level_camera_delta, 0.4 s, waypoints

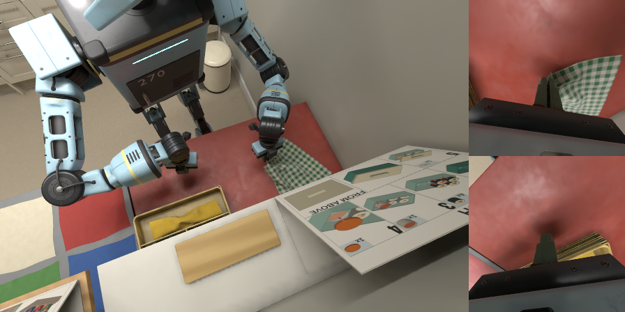R -156 877 244, 1 100 -9, 100 0 2, 0. L 164 889 302, 8 98 -19, 89 2 45, 3. Base. Camera 964, 4 94 33, 100 -4 0

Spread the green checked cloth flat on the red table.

R467500501502500501500 L451499451495491498497 B500500500
